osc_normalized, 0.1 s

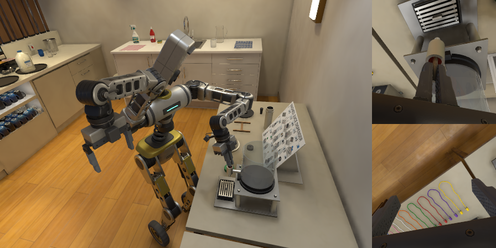R 345 -429 515, 0 0 -100, -10 100 0, 110. L 448 31 213, 34 0 -94, 0 100 -1, 7. Base. Camera 871 -606 941, -62 56 -55, 71 70 -8

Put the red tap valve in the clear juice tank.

[0.000, 0.000, 0.000, 0.000, 0.000, 0.000, -1.00, 0.000, 0.000, -0.004, 0.000, 0.000, 0.000, 1.00, 0.000, 0.000, 0.000]
